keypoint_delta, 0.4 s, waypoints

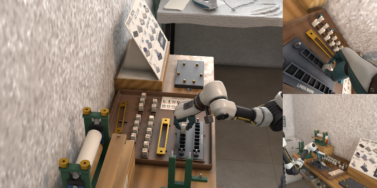R 157 964 1267, 4 96 27, -99 0 13, 5, tips 15 33 124, 16 61 125, 7 45 63, -10 42 56, -22 41 51. Base. Camera 1874, 0 54 84, 100 1 0

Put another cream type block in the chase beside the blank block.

R500507500495500501505500500t501513497i502488496m500500500r500500500l500500500 B500500500
